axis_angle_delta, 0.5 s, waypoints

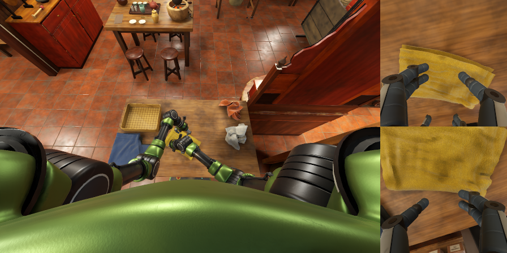R 323 91 876, -1 -3 -100, -32 -95 3, 57, tips 0 -38 145, 12 36 147, -12 36 146. L 459 55 876, 0 -2 -100, -32 -95 2, 57, tips 0 37 145, 12 -36 147, -12 -36 146. Base. Head 0 66. Camera 93 0 1811, 41 0 -91, 0 -100 0

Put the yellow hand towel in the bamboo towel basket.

right position: 1.1 0.9 -1.2; rotation: 0.18 -0.04 -0.98 10.1; gripper: 5.7; thumb: 0.0 0.0 0.0; index: 0.0 0.0 0.0; middle: 0.0 0.1 0.0
left position: -0.5 -1.7 -1.2; rotation: 0.12 -0.01 -0.99 10.0; gripper: 5.7; thumb: 0.0 0.0 0.0; index: 0.0 -0.1 0.0; middle: 0.0 0.0 0.0
base: 0.0 0.0 0.0
head: 0.1 0.0
